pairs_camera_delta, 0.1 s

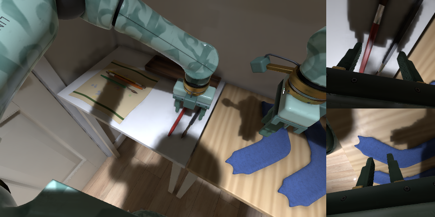R 244 40 361, 1 59 81, 50 -70 51, 26. L 89 12 521, 0 59 81, 92 32 -24, 71. Base. Head 19 54. Camera 1257, 0 -59 -81

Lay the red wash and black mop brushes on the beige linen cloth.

R: position x=+0 y=+0 z=+0 | L: position x=+0 y=+8 z=+11 rotation rx=+0.1 ry=+0.1 rz=+0.0 | base forward=+0 left=+0 turn_left=+0.0
